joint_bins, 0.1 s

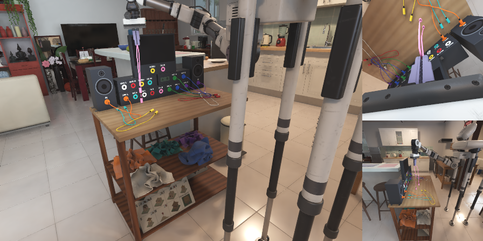R joints 17 111 -76 69 101 -109 87, 792 196 1178, 7 -3 -100, 51 86 0, 3. Torso joints 654. Base. Camera -313 671 1209, 77 -51 -39, -57 -82 -5

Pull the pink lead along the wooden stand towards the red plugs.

128 128 128 128 128 128 128 9 128 128 128 128
